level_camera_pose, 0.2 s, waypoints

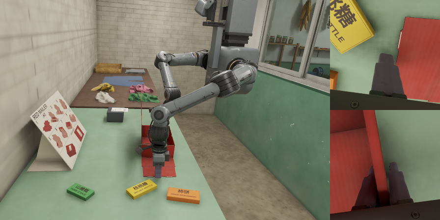R -21 619 1335, -39 92 5, -9 -9 99, 17. L 12 618 905, 3 100 0, -2 0 100, 0. Base. Camera 643, 2 32 95, 100 -7 0
R495655584461592505491491599017 L503654476503600500498500600000 B500500500

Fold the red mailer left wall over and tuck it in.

R494656585457590507491488599013 L503657476503600500498500600000
